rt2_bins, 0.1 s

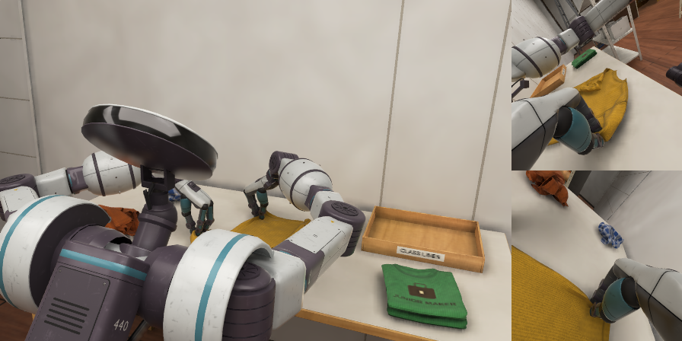R 973 119 822, 17 -4 -98, 25 97 0, 0, tips 21 47 154, 29 65 155, 6 61 155. L 689 216 852, 1 0 -100, -7 100 0, 0, tips 20 -45 154, 27 -64 155, 6 -62 155. Base. Camera -501 -500 1487, 88 38 -30, 40 -91 3

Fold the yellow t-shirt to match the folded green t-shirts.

0 128 128 128 128 128 128 255 128 128 128 128 128 128 128 128 128 128 128 128 128 128 128 255 128 128 128 128 128 128 128 128 128 128 128 128
